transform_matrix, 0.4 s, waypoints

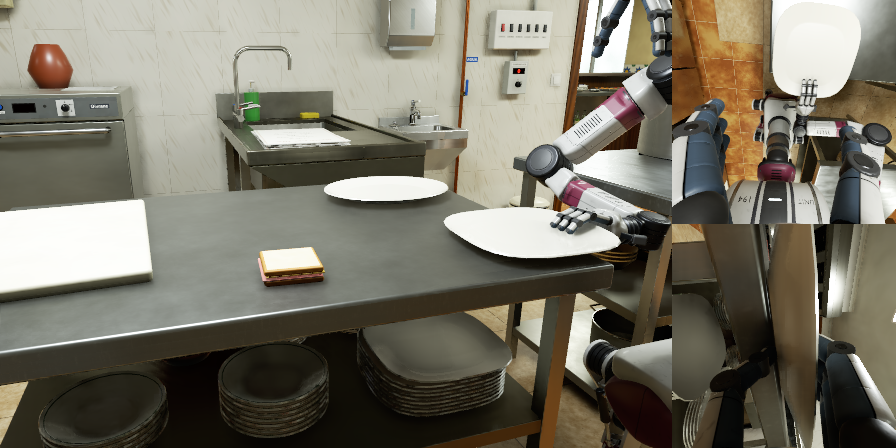R 457 -105 359, 100 0 9, -9 0 100, 6, tips 0 -16 145, 23 8 144, 0 9 146, -23 8 146. L 461 -3 725, 0 0 -100, 0 -100 0, 126, tips 0 76 145, 23 -74 147, 0 -74 147, -23 -74 147. Camera 1223 732 701, -28 -91 -30, -95 30 0
right matrix: 0.003 -0.090 0.996 0.457 1.000 -0.004 -0.004 -0.105 0.004 0.996 0.090 0.359; gripper: 0.006; thumb: 0.000 -0.016 0.145; index: 0.023 0.008 0.144; middle: 0.000 0.009 0.146; ring: -0.023 0.008 0.146
left matrix: 1.000 0.001 -0.001 0.461 0.001 -1.000 0.001 -0.003 -0.001 -0.001 -1.000 0.725; gripper: 0.126; thumb: 0.000 0.076 0.145; index: 0.023 -0.074 0.147; middle: 0.000 -0.074 0.147; ring: -0.023 -0.074 0.147

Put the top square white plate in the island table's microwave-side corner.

right matrix: 0.004 0.046 0.999 0.430 1.000 -0.003 -0.003 -0.106 0.003 0.999 -0.046 0.363; gripper: 0.024; thumb: 0.000 -0.024 0.145; index: 0.023 0.019 0.146; middle: 0.000 0.020 0.146; ring: -0.023 0.021 0.147
left matrix: 1.000 0.001 0.000 0.461 0.001 -1.000 0.001 -0.003 0.000 -0.001 -1.000 0.725
